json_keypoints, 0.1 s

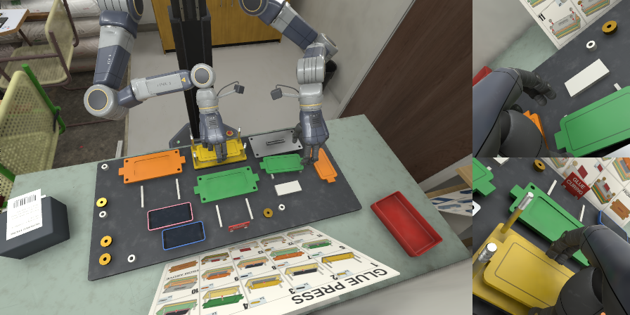R 459 -2 46, 4 -1 -100, 100 0 4, 62, tips 15 8 125, 24 85 125, 6 85 125, -10 43 56, -22 42 51. L 553 243 96, 2 0 -100, -100 0 -2, 70, tips 15 -5 124, 24 -90 125, 6 -89 125, -10 -40 66, -22 -39 59. Base. Camera 870 -79 654, -51 18 -84, 25 97 5
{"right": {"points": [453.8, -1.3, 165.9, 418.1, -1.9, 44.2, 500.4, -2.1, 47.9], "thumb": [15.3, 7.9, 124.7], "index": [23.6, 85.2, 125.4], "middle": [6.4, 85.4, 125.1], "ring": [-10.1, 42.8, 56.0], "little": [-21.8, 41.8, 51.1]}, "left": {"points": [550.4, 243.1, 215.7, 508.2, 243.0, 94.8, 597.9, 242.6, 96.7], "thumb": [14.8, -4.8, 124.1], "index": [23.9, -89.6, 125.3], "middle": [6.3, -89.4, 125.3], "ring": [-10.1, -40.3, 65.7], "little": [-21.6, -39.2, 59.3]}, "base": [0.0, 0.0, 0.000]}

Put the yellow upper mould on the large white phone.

{"right": {"points": [456.3, -4.2, 163.4, 425.8, -1.7, 42.5, 493.2, -2.0, 44.3], "thumb": [16.1, 21.1, 123.3], "index": [23.0, 77.7, 125.3], "middle": [6.3, 79.4, 124.3], "ring": [-10.2, 43.0, 55.8], "little": [-21.2, 40.9, 51.7]}, "left": {"points": [550.4, 243.0, 215.8, 508.0, 243.0, 94.8, 598.0, 242.6, 96.8], "thumb": [14.9, -4.5, 124.1], "index": [23.8, -89.8, 125.2], "middle": [6.3, -89.6, 125.3], "ring": [-10.1, -40.4, 65.0], "little": [-21.0, -39.1, 59.1]}}
